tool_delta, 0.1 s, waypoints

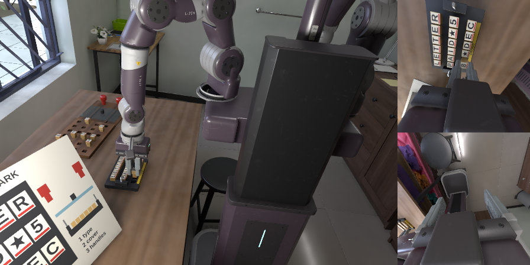R 468 382 1012, 0 100 0, 100 0 -8, 94. L -150 604 676, 0 100 0, 100 0 -7, 16. Base. Camera 661, 5 54 84, 100 -10 0

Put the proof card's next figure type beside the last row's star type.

R500500500 L500500522500500500498 B500500500
